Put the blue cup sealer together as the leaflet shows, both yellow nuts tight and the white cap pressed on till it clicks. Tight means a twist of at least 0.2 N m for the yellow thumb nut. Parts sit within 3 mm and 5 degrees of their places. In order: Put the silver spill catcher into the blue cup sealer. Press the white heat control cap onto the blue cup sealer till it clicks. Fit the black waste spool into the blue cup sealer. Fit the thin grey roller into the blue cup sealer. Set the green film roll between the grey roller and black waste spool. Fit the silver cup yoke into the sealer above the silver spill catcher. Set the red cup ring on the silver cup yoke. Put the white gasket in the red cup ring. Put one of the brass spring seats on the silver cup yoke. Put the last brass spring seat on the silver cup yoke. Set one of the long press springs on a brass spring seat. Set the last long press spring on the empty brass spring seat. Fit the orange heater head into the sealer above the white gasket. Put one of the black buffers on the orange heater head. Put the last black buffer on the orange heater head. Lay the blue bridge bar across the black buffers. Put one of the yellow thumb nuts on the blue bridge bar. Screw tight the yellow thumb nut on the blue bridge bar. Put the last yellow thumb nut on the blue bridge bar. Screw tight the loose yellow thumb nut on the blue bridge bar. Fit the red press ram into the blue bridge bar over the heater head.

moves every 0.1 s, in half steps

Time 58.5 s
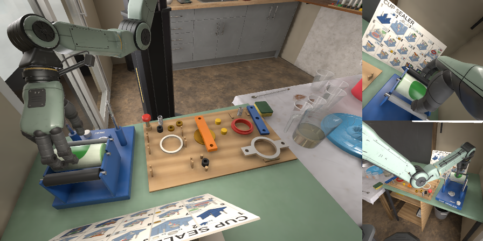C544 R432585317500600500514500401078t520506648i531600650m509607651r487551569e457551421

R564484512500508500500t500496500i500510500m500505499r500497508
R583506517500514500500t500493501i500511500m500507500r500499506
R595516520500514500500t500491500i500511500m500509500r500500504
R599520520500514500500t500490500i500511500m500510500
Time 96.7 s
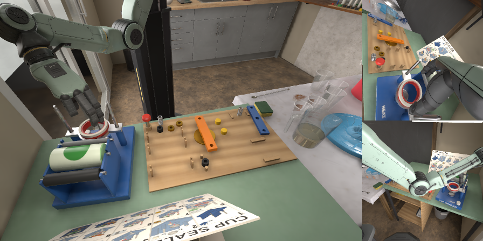C544 R427581348498600496582500443099t520497648i531615650m509615650r487548579e448552430

R502420500
R500436500
R500456500
R500478500
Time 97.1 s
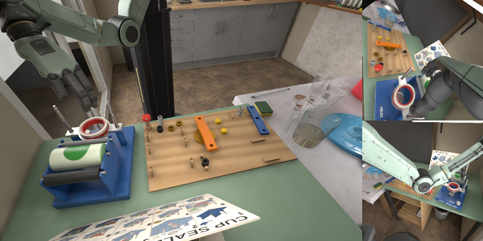C544 R427569348498600496582500443099t520497648i531615650m509615650r487548580e445549426

hold
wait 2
Rt500499500i498502500m499493499
Rt500496500i495505500m498468490
Rt500493500i492508499m498444465
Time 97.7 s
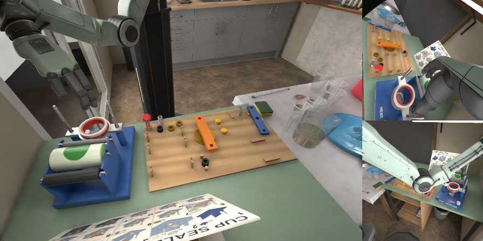C544 R427569348498600497582500443096t520495648i529618650m507603647r487548580e445549426

Rt500492499i492507498m500450447
Ri494504499m501473458
Rm501493480
Rm501498492
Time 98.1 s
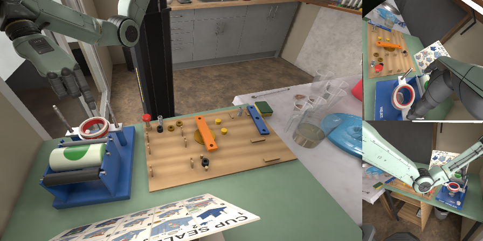C544 R427569348498600497582500443083t520487647i520626648m508553595r487548580e445549426

Rm500500494
R504500502t500507501i500498500
R522508511500502500500t500510501i499495501
R543516520500508500500t499512501i499493501
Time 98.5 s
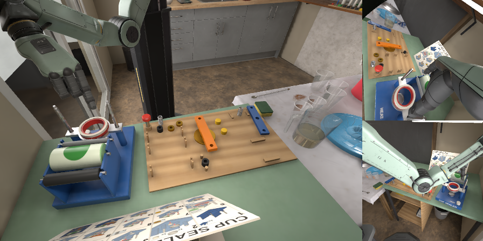C544 R427569348498600497582500442077t520491648i520622650m508553590r487548580e446550427

R565526528500512498500t500511501i500494500
R579532535500514498500t500511500i500495499
R585536539502516498500t500510499i500498498
R587536539502516498500t500510495
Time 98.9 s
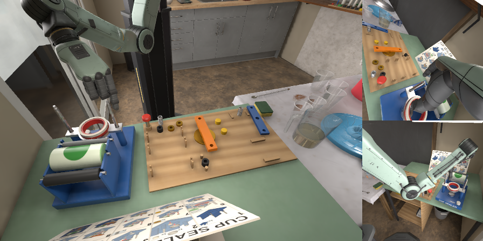C544 R445576356498600497575499433054t520508649i520609651m508553589r487548580e459561438

R587538539500516498500t501510488i500497499
R585542537500518498500t502511483i500493500
R581550537500518498500t501506488i500490496
R577556535500518498500t501505492i500490490
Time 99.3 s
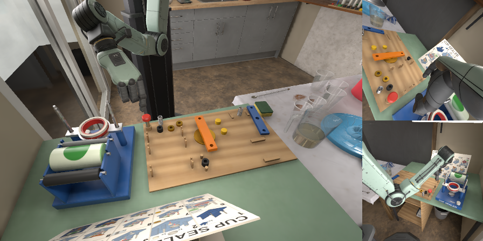C544 R464586365499600498565499424037t521521632i520602649m508553589r487548580e472570454

R571564533500516496500t501505496i501490485
R563572528500516496500i502491485
R555580526500516498500t500501499i502493493
R551586524498516500500t500502499i499502505m500500499r500500499
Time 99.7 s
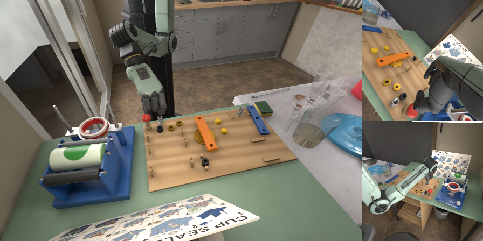C544 R478602371500600499554499416026t522526629i522589632m508553589r487548580e482574472

R545588522498516498500t499496501i499502501m501500500r499500500
R537584517498514498500t500500501i501499496m500500501r500500501
R530568513498512498500t500501500i501498493m500500501r500500501
R520548509498508500500i501497497
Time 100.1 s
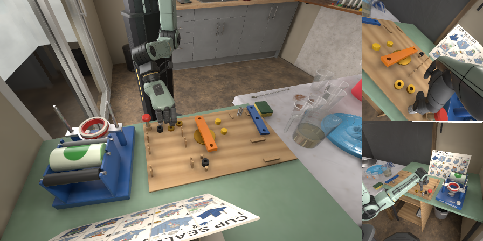C544 R487619375501600498545498411026t522525629i522589631m508553590r486548580e486574484

R510526504500504500500t500502499i500500499r500500499
Rt500504499i500497499m500500498r500500498
R500500500t500499500i500499500m500500499r500500499
Rt500501500i500497500
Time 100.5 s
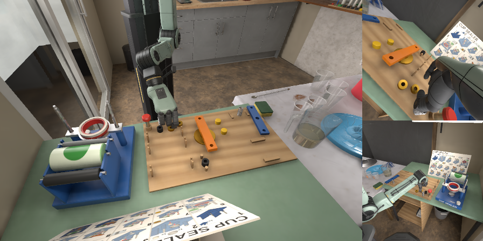C544 R488623376501600498543498410023t522527628i522586630m508553589r486548579e486574486

Rt500498501i500500501m500500501r500500501
hold
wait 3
R500520498
R502538498
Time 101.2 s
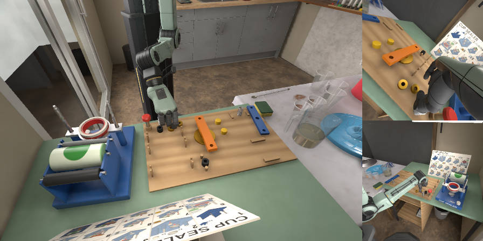C544 R488624376501600498543498410024t522526629i522586631m508553590r486548580e486574486

R502540498498500500500
R500536500
R500530502
R500522502
